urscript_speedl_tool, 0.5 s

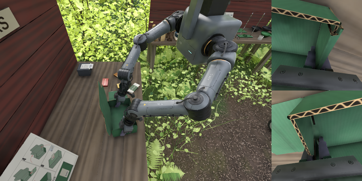R -130 831 655, -34 94 -8, 21 -1 -98, 16. L -71 823 415, -33 94 -9, 24 -1 -97, 13. Base. Camera 855, 1 72 70, 100 -2 0

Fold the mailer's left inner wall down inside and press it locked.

speedl(in_tool([-0.006, 0.003, 0.000, 0.00, 0.01, 0.00]), a=5) # right
rq_move(255) # right
speedl(in_tool([0.000, 0.000, 0.000, 0.00, 0.00, 0.00]), a=5) # left
rq_move(255) # left
set_base([0.000, 0.000, 0.000])
